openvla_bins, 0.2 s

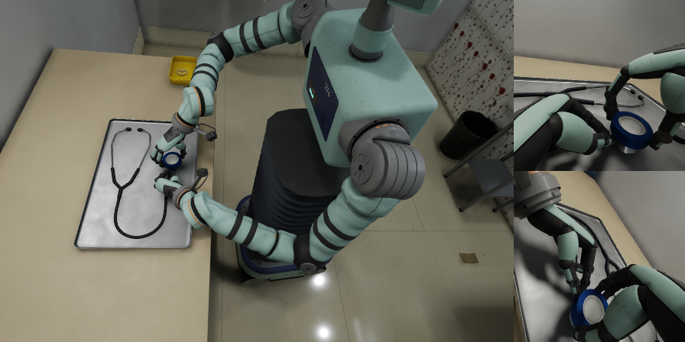R -245 -33 846, -12 54 83, -85 38 -36, 47, tips 13 9 104, 18 68 105, 3 68 105. L -248 6 844, -11 -42 90, 99 3 14, 0, tips 13 -35 105, 14 -47 106, 5 -38 52. Base. Camera 1561, 13 -53 -83

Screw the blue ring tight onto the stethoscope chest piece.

127 128 127 121 153 167 97 129 140 124 128 120 126 128 124 127 128 128 128 128 128 128 0 128 128 128 128 128 128 128 128 128 128 128 128
